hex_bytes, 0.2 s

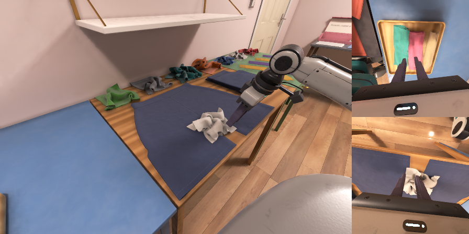R 221 355 433, -21 95 23, -74 0 -67, 33. L -501 232 -79, 13 98 16, -78 0 62, 28. Base. Head -35 38. Camera 403, 0 61 79, 100 0 0

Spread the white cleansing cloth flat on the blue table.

82381C85685F7E57E1BE0800800800800800800C85800800800800800
